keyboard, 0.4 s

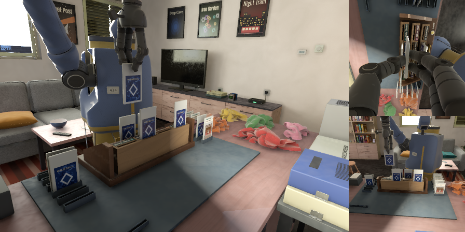R -138 36 710, -1 100 3, -75 -3 66, 1, tips 0 -12 176, 15 11 178, -15 12 178. Base. Camera 436, 1 28 96, 100 -4 0

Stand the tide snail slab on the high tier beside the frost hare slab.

> a11 f82 s30 x1
